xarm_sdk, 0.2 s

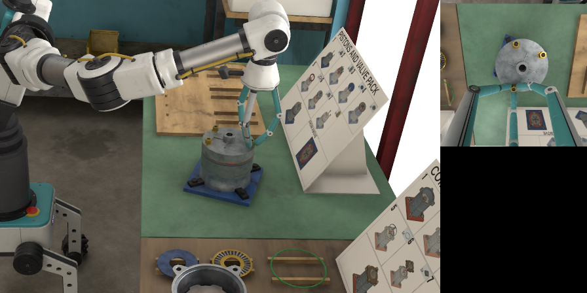R 662 -493 130, 0 0 -100, 53 85 0, 13, tips 0 -13 199, 11 7 200, -11 6 200. Base. Camera 353 -1747 908, 16 83 -53, 99 -13 9
arm.set_servo_cartesian([661.7, -493.2, 129.9, -179.9, 0.0, 148.1])
arm.set_gripper_position(63)
arm.move_thumb(0.0, -12.8, 199.5)
arm.move_index(10.8, 7.3, 199.6)
arm.move_middle(-11.1, 6.5, 199.7)
base.move(0.0, 0.0, 0.0)

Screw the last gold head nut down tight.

arm.set_servo_cartesian([661.9, -492.8, 130.3, -180.0, -0.1, 189.6])
arm.set_gripper_position(86)
arm.move_thumb(0.0, -15.8, 199.5)
arm.move_index(13.8, 8.3, 199.6)
arm.move_middle(-13.1, 8.5, 199.7)
base.move(0.1, -0.2, 0.0)
